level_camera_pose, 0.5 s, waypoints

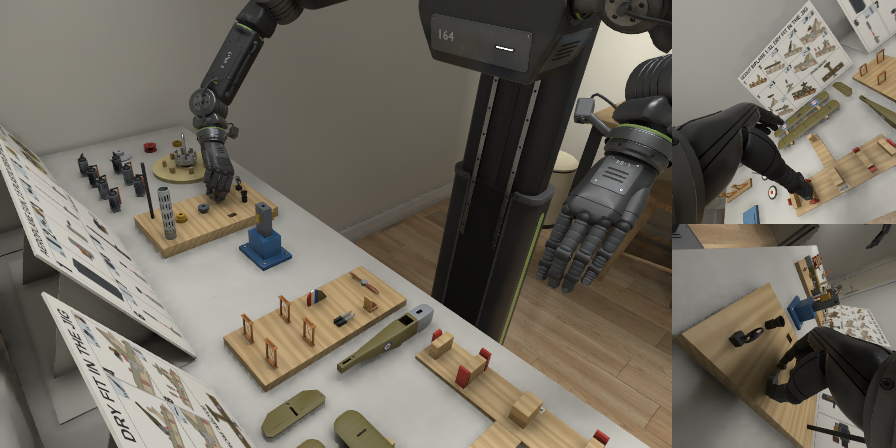R -251 546 944, -29 93 -24, 64 0 -76, 19, tips 13 16 105, 12 59 106, 5 37 56, -8 33 51, -18 33 46. L 272 307 426, 0 100 0, 73 0 68, 81, tips 13 10 103, 18 -89 104, 3 -90 105, -11 -90 102, -24 -88 86. Base. Camera 1384, 2 54 84, 100 -4 0
R437637486471593476564500424019t500500500i500500500m500500500r500500500l500500500 L568577356500600500573500568081t500500500i500500500m500500500r500500500l500500500 B500500500

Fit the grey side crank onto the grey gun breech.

R437632486472593475564499423004t500508499i501491498m500501497r500501498l500502498
